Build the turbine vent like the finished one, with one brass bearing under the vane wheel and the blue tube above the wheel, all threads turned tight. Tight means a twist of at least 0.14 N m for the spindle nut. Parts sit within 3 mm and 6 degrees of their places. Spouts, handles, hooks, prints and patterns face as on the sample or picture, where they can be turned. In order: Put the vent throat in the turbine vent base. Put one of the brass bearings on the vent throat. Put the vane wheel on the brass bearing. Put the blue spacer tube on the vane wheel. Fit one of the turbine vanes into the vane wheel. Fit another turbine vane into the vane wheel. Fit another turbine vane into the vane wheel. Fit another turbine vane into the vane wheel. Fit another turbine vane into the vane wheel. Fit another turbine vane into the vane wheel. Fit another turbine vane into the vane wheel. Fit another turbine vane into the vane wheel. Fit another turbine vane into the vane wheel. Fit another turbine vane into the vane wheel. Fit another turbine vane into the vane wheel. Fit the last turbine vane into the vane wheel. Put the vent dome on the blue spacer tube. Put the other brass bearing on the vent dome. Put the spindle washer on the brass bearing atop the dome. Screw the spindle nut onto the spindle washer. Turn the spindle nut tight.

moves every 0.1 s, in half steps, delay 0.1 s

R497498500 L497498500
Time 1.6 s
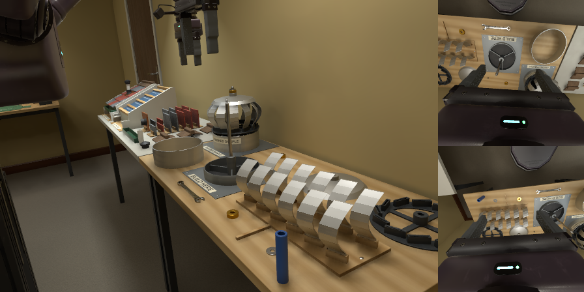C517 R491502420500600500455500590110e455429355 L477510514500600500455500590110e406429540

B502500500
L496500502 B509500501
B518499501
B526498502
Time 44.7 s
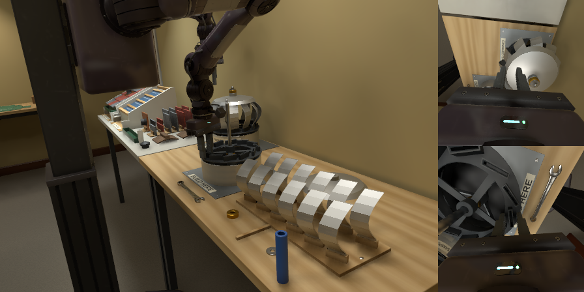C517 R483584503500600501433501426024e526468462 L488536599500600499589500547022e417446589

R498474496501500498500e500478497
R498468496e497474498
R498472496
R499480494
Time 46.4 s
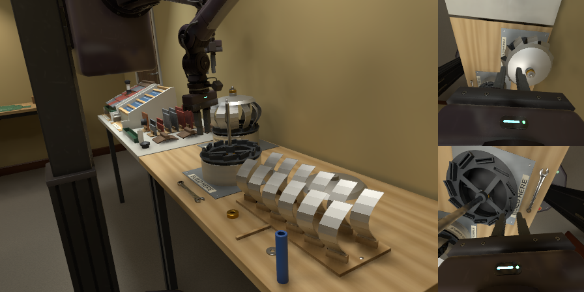C517 R483561502501600502433503426024e526447460 L488522599500600500589500547022e417432589

R500466497e499466502 L500464497e507464501
R500476497e499472504 L500474497e509466502
hold
L498498496
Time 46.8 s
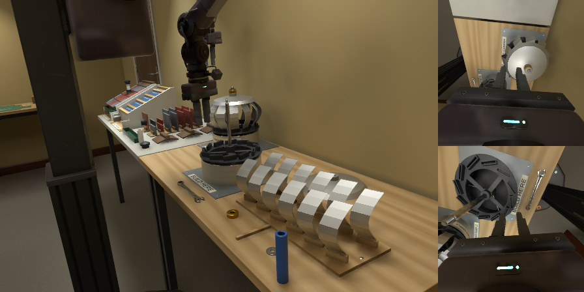C517 R483555502501600502433503426024e525441460 L488515600500600500589500547022e417425590

hold
hold
hold
R501498486500502500518
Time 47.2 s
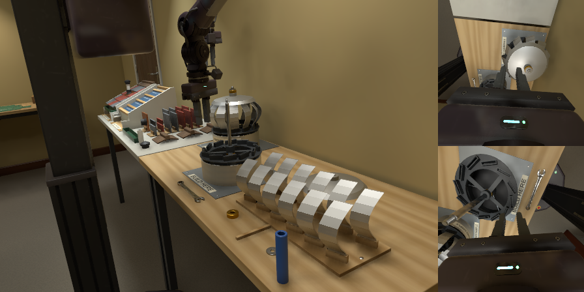C517 R483556502501600502433502426024e525442460 L488515599500600499589500547022e417426590

R506502469500506500500
R514506445500512500500
R522510423500516500500
R530512402500520500500e534500423
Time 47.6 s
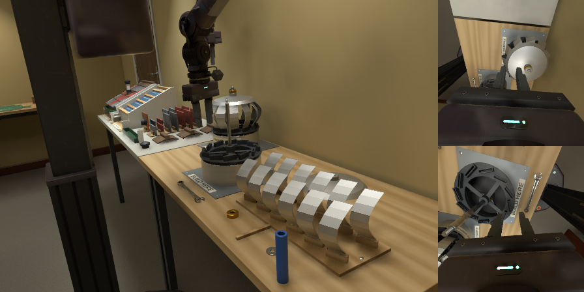C517 R485557494501600502428502431042e530442452 L488515600500600499589500547022e417426590

R533514389499524502500
R534514385499524502500e538532373
R534516385500524500500e531560329
R532518383500524500500e508550327
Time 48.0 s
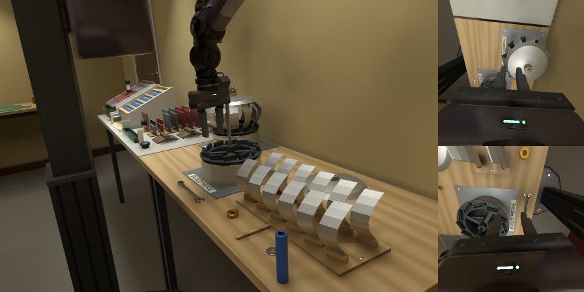C517 R493560470501600501417501444042e538449423 L488515599500600499589500547022e417425590

R534516385500524500500e487520338
R534514387500524500500e466500342
R534514387500526500500
R533514392498524499500
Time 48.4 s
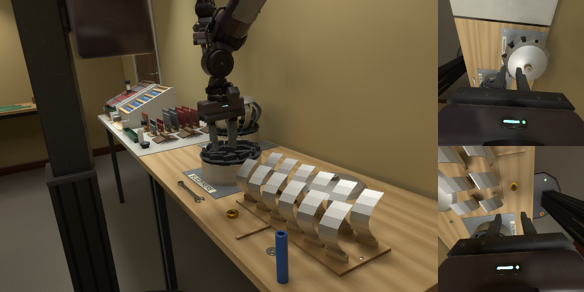C517 R501563445501600502408501461042e529451386 L488515599500600499589500547022e417426590

R530514399497522500500
R529514404499522502500
R529514404500522500500
R526514398500522500500e362528416
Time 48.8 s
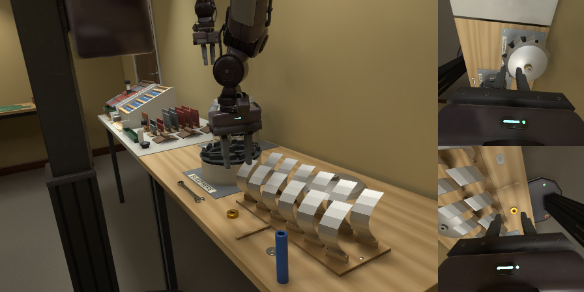C517 R507567423500600501403500477042e502457357 L488515599500600499588501547022e417426590

R529514391500524500500e389498447
R532514383497526500500e423476468
R537514384498526499500e442474480
R536514391498524499500e456484489
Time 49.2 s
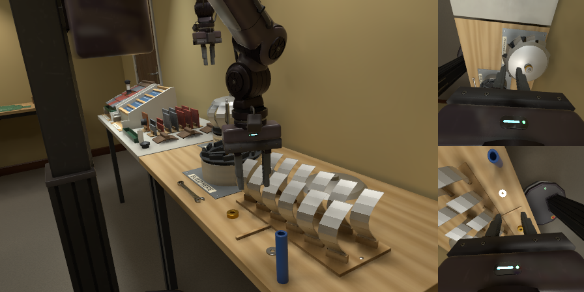C517 R515570399500600500400500496042e481454348 L488515599500600500588500547022e417426590

R529514404498520499500e468494493
R523510422500516500500e480498497
R512506446500512500500
R506502469498508499500
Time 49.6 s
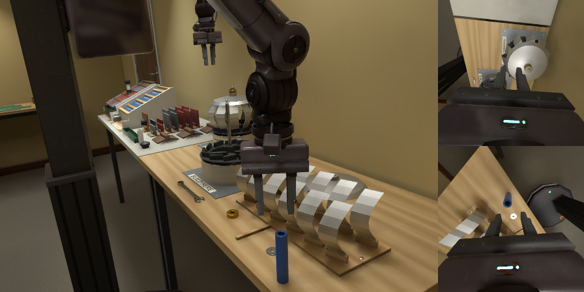C517 R521573379500600500401500510042e476453347 L489515599500600500589500547022e417426590

R503500490
hold
hold
R497498500
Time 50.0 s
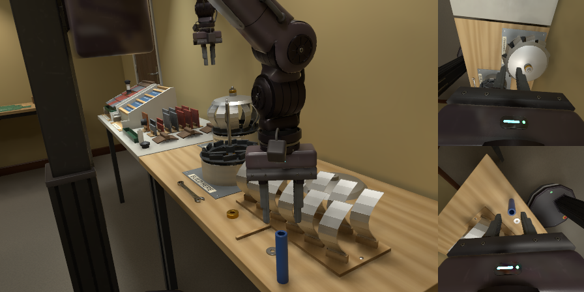C517 R522573376500600500401500513042e476453347 L489515599500600500589501547022e418426590

hold
hold
hold
hold
R498500503
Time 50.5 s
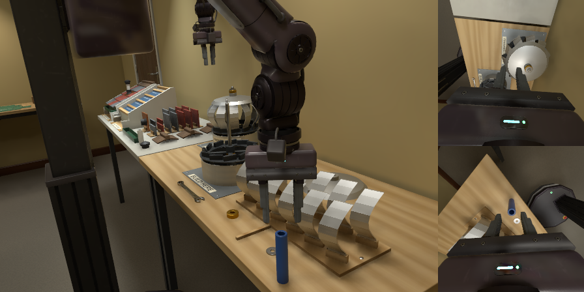C517 R522573376500600500401500512042e476453347 L488515599500600500588500547022e417426590

hold
hold
R497508500
R496518502
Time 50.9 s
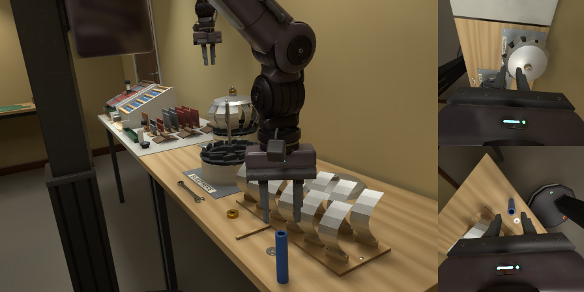C517 R522574377500600500401500512042e476453347 L488515599500600500589500547022e418426590

R496534502
R496544502500500500468e551504512
R497538500e550500514
R499526502
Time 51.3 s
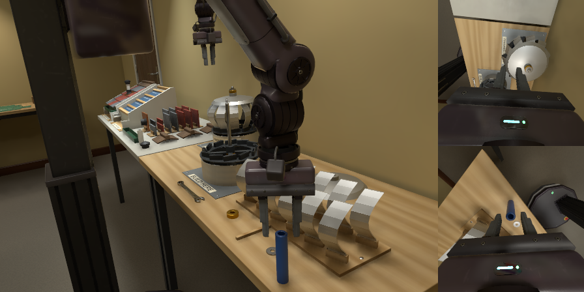C517 R521583377500600500401500512042e485453349 L489515599500600500588501547022e417426590

hold
R496502499
hold
hold
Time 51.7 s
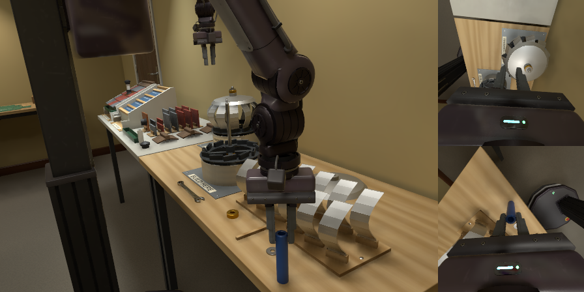C517 R521584377500600500401500512021e487454350 L488515599500600500589500547022e417426590

hold
R499498502
hold
hold
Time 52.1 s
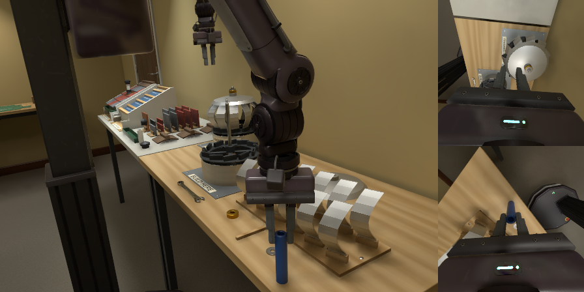C517 R521584377500600500401500512020e487454350 L489515599500600500589501547022e417426590

hold
R497486500
R498474503e490486497 Le506502499
R495464519
R491460541502500501500
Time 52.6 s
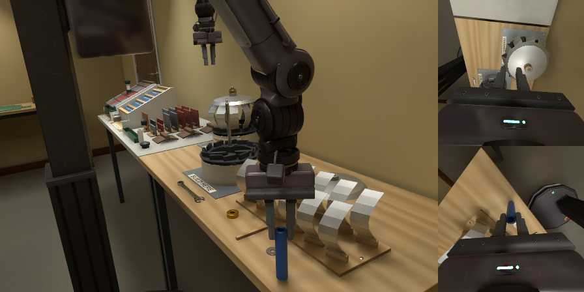C517 R521581378500600500401500513020e484452349 L488515599500600500589500547022e417426590

R490454568
R487450589
R486446600
R485444605
